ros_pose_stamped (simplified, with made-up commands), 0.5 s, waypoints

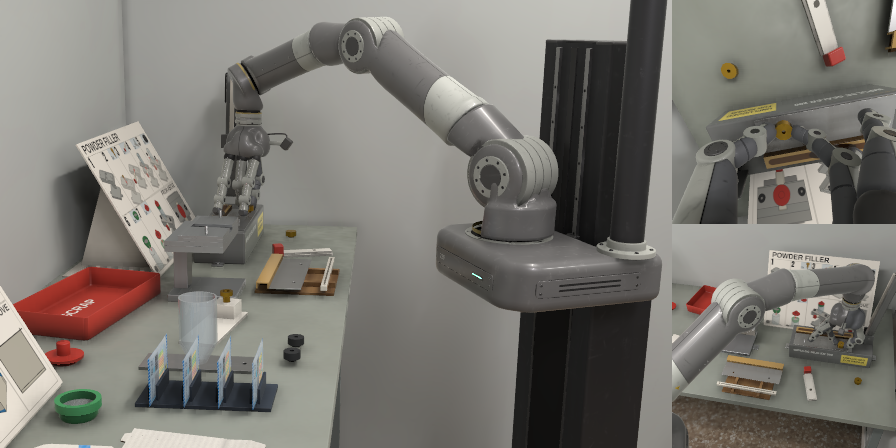R 361 -644 98, 3 4 -100, 58 82 5, 19, tips 0 -22 175, 30 103 172, 0 19 177, -30 104 173. Base. Camera 819 1273 493, -32 -92 -22, -94 33 2
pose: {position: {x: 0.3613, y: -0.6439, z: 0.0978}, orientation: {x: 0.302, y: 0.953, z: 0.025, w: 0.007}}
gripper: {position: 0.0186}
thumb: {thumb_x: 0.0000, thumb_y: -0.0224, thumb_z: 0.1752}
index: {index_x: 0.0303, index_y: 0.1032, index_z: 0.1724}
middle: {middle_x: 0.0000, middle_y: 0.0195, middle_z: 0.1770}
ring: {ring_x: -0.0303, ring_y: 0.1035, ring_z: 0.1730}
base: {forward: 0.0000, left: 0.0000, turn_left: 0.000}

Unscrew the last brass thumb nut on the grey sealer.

pose: {position: {x: 0.3613, y: -0.6448, z: 0.0998}, orientation: {x: 0.460, y: 0.888, z: 0.024, w: 0.011}}
gripper: {position: 0.0272}
thumb: {thumb_x: 0.0000, thumb_y: -0.0274, thumb_z: 0.1747}
index: {index_x: 0.0303, index_y: 0.1072, index_z: 0.1694}
middle: {middle_x: 0.0000, middle_y: 0.0244, middle_z: 0.1768}
ring: {ring_x: -0.0303, ring_y: 0.1045, ring_z: 0.1720}
base: {forward: -0.0001, left: 0.0000, turn_left: 0.000}
